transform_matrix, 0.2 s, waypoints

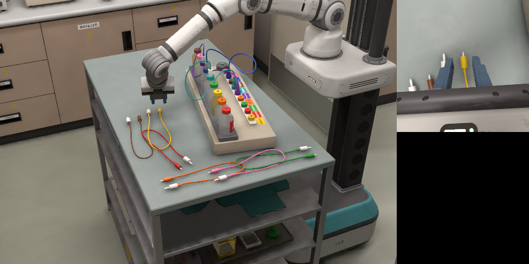R 743 10 58, -14 -48 -87, -96 29 -1, 30. Base. Camera 1173 1487 924, -30 -78 -55, -92 38 -3
matrix: -0.258 -0.956 -0.139 0.743 -0.828 0.293 -0.478 0.010 0.498 -0.008 -0.867 0.058; gripper: 0.030
base: 0.000 0.000 0.000

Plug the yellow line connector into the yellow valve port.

matrix: -0.256 -0.956 -0.139 0.743 -0.830 0.292 -0.475 0.010 0.495 -0.006 -0.869 0.051
